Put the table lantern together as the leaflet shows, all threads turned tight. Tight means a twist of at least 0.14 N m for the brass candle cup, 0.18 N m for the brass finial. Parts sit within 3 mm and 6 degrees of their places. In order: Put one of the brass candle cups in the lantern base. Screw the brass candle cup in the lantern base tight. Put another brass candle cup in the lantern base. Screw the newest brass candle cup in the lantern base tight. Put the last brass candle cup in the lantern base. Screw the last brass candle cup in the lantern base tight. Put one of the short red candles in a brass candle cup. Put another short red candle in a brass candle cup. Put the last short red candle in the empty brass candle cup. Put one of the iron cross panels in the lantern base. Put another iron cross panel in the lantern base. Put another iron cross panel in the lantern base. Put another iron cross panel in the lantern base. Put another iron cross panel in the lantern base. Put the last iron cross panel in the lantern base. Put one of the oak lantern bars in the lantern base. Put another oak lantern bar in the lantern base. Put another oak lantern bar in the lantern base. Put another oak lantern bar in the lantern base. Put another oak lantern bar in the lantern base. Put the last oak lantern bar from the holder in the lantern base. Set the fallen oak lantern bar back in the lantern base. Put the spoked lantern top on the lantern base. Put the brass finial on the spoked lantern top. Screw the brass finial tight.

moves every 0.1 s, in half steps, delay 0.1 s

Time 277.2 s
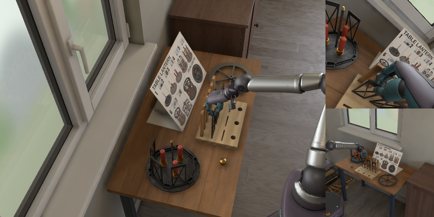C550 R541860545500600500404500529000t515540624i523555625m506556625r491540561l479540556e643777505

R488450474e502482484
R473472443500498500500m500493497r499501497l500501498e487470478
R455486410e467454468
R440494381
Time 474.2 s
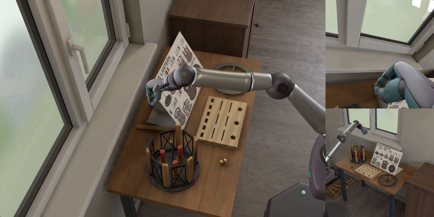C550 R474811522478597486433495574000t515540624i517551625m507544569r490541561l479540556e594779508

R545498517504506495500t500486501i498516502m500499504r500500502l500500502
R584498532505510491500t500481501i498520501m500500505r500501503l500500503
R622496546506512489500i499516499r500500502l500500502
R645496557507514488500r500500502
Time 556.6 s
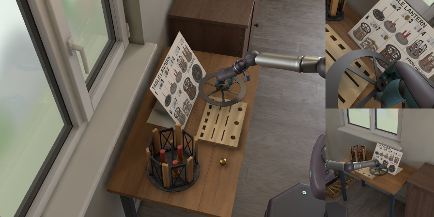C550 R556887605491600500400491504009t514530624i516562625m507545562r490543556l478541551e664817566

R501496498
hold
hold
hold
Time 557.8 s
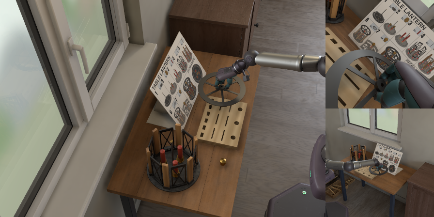C550 R555884603491600500401491505009t514530624i516562625m507545562r490543556l478541551e664814566

R485436460
R485436460500504500500
R484434462
R483434459500504500500
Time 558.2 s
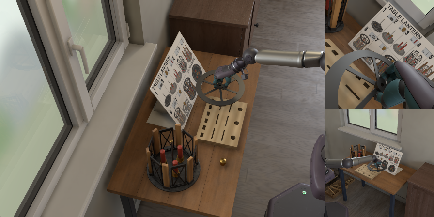C550 R552874597491600500401491507008t514531624i516562625m507545562r490543556l478541551e663804563

R483436459
R483436459500504500500
R485436460e494458483
R485434460500504500500
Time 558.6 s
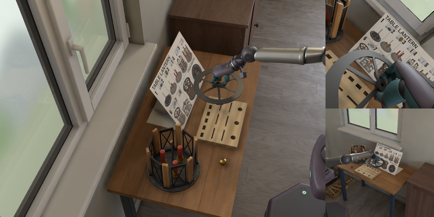C550 R549864590491600500401491509008t514531624i516562625m507545562r490543556l478541551e662795560

R483436459
R481436459500504500500
R480438456
R478444451500504500500
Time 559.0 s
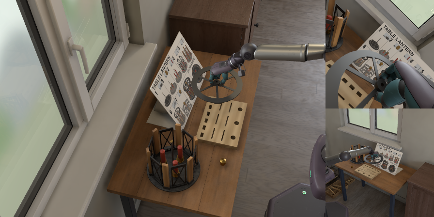C550 R546854583491600500401491511008t513531624i516562625m507545562r490543556l478541551e661787556

R476448450
R473454447501504503500
R470458444499504502500
R468462443500504500500e474466473
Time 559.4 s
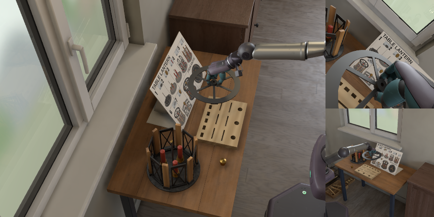C550 R542846575491600500401491513008t513531624i516563625m507545562r490543556l478541551e658779552

R466466442500504500500e470468472
R467474440500504500500e468470471
R465480440500506500500e465470469
R463486439
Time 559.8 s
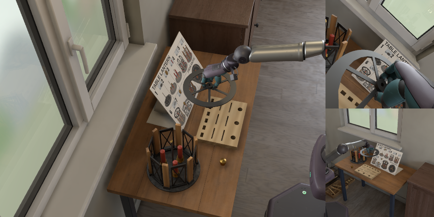C550 R536841565491600500402491515008t513531624i516562625m507545562r490543556l478541551e653774547

R461490438502504501500
R461494438502504501500
R461494438499504502500
R461492440499504502500
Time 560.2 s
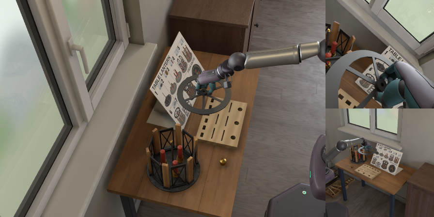C550 R529840555491600501402491518008t513531624i516562625m507545562r490543556l478541551e646769541

R463492441500504500500
R463492441502504501500
R463494439500504500500
R461494438500504500500t504523492e456490468
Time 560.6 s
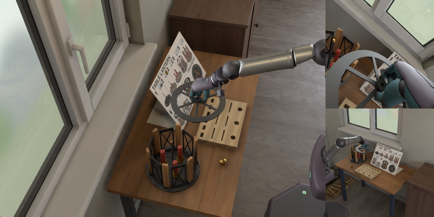C550 R522840544491600501403491521008t513531624i516562625m507545562r490543556l478541551e639765535

R461492438500504500500e456494468
R463492441502506501500e456494468
R463492441e457494467
R463492441499504502500
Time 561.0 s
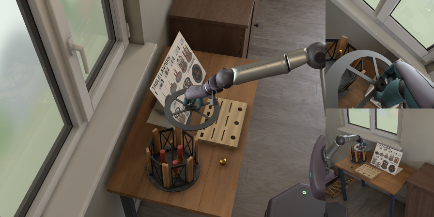C550 R514840534491600501403491523008t514531624i516562625m507545562r490543556l478541551e631764529

R463494441499504502500
R463494439499504502500
R463494439500504500500
R461492438500504500500
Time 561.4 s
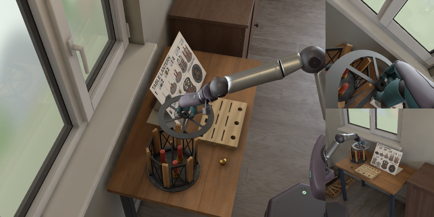C550 R507840523491600501404491526008t514530624i516562625m507545562r490543556l478541551e624763523

R463492441500504500500
R463492441500504500500
R463494441502504501500
R463496441499504502500e456516470
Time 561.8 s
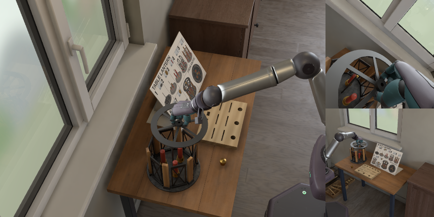C550 R500840513491600501404491528008t514530624i516562625m507545562r490543556l478541551e616764517

R466502444499504502500e459518474
R475514458e463518479
R483526472e468518483
R492534486500502500500e476516491
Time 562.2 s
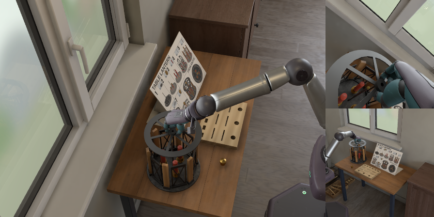C550 R494842503491600501405491530008t515530624i516562625m507545562r490543556l478541551e609766512

R498532495e482514495
R503518499e488508498
R504508500t501523492e494504500
hold
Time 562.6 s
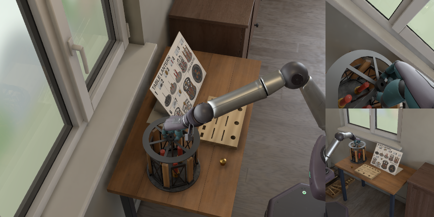C550 R492848501491600501405491531008t515530624i516562625m507545562r490543556l478541551e606768511

hold
hold
hold
hold
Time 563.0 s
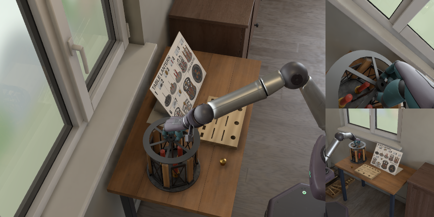C550 R492849501491600502405491531008t513531624i516562625m507545562r490543556l478541551e606768511

hold
R503492503
R505492504
Rt504523492
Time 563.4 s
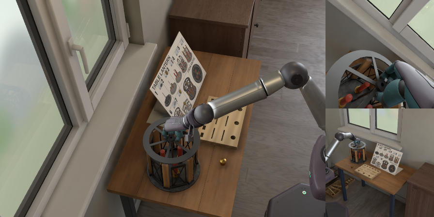C550 R492849501491600501405491531008t513531624i516562625m507545562r490543556l478541551e606768511

hold
hold
R502496501501504503500
R502498501501506503500
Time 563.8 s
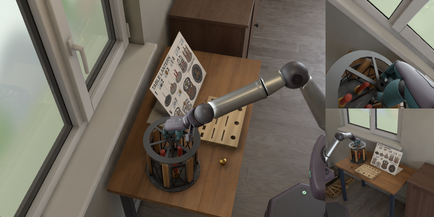C550 R493849502491600501405491531008t514531624i516562625m507545562r490543556l478541551e606768511

R502502501501506503500
R502502501499506502500
R504502501
R504502501
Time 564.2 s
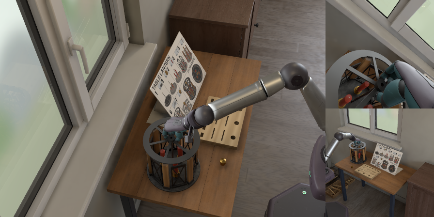C550 R492850502490599502407489534008t514530624i516562625m507545562r490543556l478541551e606768509

R504506500
R502508501
hold
R502498501
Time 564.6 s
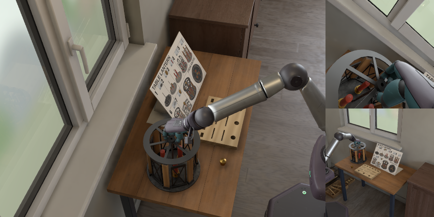C550 R493852502489599502407489535008t514530624i516562625m507545562r490543556l478541551e605768509

hold
hold
R504494500503498499500
R503498499504496500500
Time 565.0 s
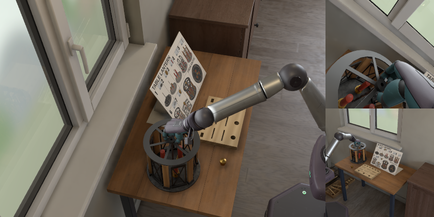C550 R492853502489599502407489535008t514530624i516562625m507545562r490543556l478541551e605768508

R502498501
R500498500
R502496501
R504496500
